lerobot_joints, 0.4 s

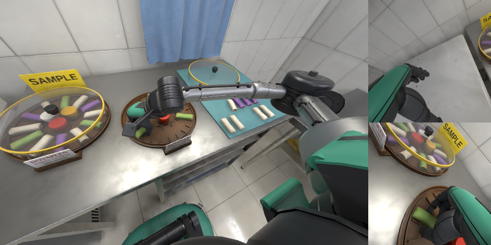R joints 92 52 -86 131 52 -66 52, 452 -48 22, 0 0 -100, 84 54 0, 17, tips 15 24 124, 15 70 125, 7 43 67, -10 41 59, -22 40 53. L joints 120 108 -57 119 91 -102 27, 337 480 299, 0 0 -100, -94 -33 0, 96, tips 15 12 123, 21 -106 124, 4 -106 125, -13 -107 122, -28 -104 102. Torso joints 154. Base. Head -26 38. Camera 181 -38 386, 53 -34 -78, -43 -90 11
{"right_j1.pos": 91.7, "right_j2.pos": 51.8, "right_j3.pos": -86.1, "right_j4.pos": 130.7, "right_j5.pos": 51.9, "right_j6.pos": -65.8, "right_j7.pos": 52.2, "right_grip.pos": 18, "right_thumb_x.pos": 15.5, "right_thumb_y.pos": 24.4, "right_thumb_z.pos": 124.3, "right_index_x.pos": 15.1, "right_index_y.pos": 69.5, "right_index_z.pos": 125.3, "right_middle_x.pos": 6.7, "right_middle_y.pos": 43.3, "right_middle_z.pos": 66.8, "right_ring_x.pos": -9.9, "right_ring_y.pos": 41.3, "right_ring_z.pos": 59.0, "right_little_x.pos": -21.9, "right_little_y.pos": 40.3, "right_little_z.pos": 53.4, "left_j1.pos": 120.5, "left_j2.pos": 108.4, "left_j3.pos": -56.9, "left_j4.pos": 119.2, "left_j5.pos": 91.0, "left_j6.pos": -102.4, "left_j7.pos": 27.1, "left_grip.pos": 100, "left_thumb_x.pos": 15.1, "left_thumb_y.pos": 12.0, "left_thumb_z.pos": 123.1, "left_index_x.pos": 21.1, "left_index_y.pos": -105.7, "left_index_z.pos": 124.2, "left_middle_x.pos": 4.0, "left_middle_y.pos": -106.2, "left_middle_z.pos": 125.3, "left_ring_x.pos": -12.5, "left_ring_y.pos": -106.9, "left_ring_z.pos": 121.5, "left_little_x.pos": -28.1, "left_little_y.pos": -104.4, "left_little_z.pos": 102.2, "t1.pos": 153.8, "forward.pos": 0.0, "left.pos": 0.0, "turn_left.pos": 0.0, "pan.pos": -26.0, "tilt.pos": 38.5}

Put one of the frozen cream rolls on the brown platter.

{"right_j1.pos": 95.7, "right_j2.pos": 55.9, "right_j3.pos": -83.6, "right_j4.pos": 132.6, "right_j5.pos": 59.0, "right_j6.pos": -67.0, "right_j7.pos": 49.4, "right_grip.pos": 18, "right_thumb_x.pos": 15.6, "right_thumb_y.pos": 24.0, "right_thumb_z.pos": 124.3, "right_index_x.pos": 15.1, "right_index_y.pos": 70.2, "right_index_z.pos": 125.3, "right_middle_x.pos": 6.7, "right_middle_y.pos": 42.8, "right_middle_z.pos": 72.4, "right_ring_x.pos": -9.9, "right_ring_y.pos": 40.5, "right_ring_z.pos": 64.1, "right_little_x.pos": -21.3, "right_little_y.pos": 39.2, "right_little_z.pos": 58.5, "left_j1.pos": 120.4, "left_j2.pos": 108.6, "left_j3.pos": -57.1, "left_j4.pos": 119.4, "left_j5.pos": 91.0, "left_j6.pos": -102.2, "left_j7.pos": 27.2, "left_grip.pos": 100, "left_thumb_x.pos": 15.1, "left_thumb_y.pos": 12.0, "left_thumb_z.pos": 123.1, "left_index_x.pos": 21.1, "left_index_y.pos": -105.7, "left_index_z.pos": 124.2, "left_middle_x.pos": 4.0, "left_middle_y.pos": -106.2, "left_middle_z.pos": 125.3, "left_ring_x.pos": -12.5, "left_ring_y.pos": -106.9, "left_ring_z.pos": 121.5, "left_little_x.pos": -28.2, "left_little_y.pos": -104.4, "left_little_z.pos": 102.2, "t1.pos": 155.0, "forward.pos": 0.0, "left.pos": 0.1, "turn_left.pos": 0.0, "pan.pos": -26.0, "tilt.pos": 38.5}
